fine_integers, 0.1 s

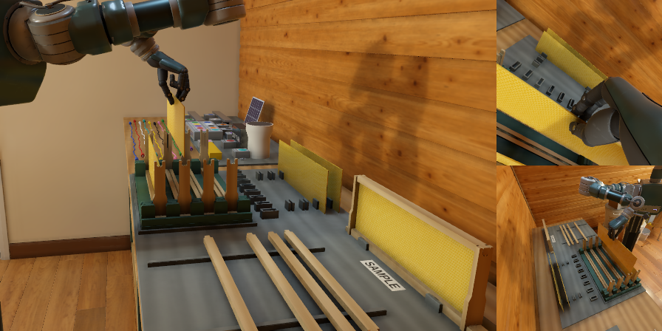R 432 -215 1159, 5 -7 -100, 61 -79 8, 0, tips 15 39 124, 24 52 125, 6 52 125, -11 42 56, -22 42 51. Base. Camera -715 -898 1323, 90 36 -25, 38 -93 3
43159,-21546,115940,28973,9945,343,0,1494,3894,12411,2365,5163,12542,556,5159,12528,-1050,4245,5625,-2208,4187,5135,0,0,0

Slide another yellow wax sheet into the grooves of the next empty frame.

43164,-21510,114881,28944,9998,296,0,1625,5356,11908,2169,4390,12236,521,4390,12134,-1071,4267,5613,-2139,4104,5172,3,3,-1
